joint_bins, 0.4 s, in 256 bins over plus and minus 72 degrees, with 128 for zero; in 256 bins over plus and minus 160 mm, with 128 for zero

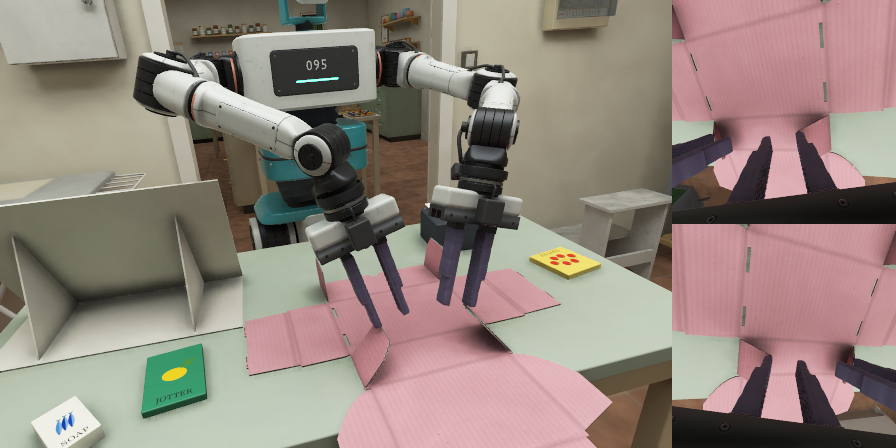R joints 92 16 -113 64 -75 53 -132, 614 -49 878, 19 26 -95, 4 96 28, 35. L joints 78 19 -85 60 -94 68 -144, 622 66 877, 16 -28 -95, 8 96 -27, 35. Torso joints 387. Base. Camera 1078 -257 1230, -89 26 -38, 31 95 -7

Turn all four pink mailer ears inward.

130 116 127 100 134 153 113 103 137 127 127 124 128 141 151 124 127 128 128 128
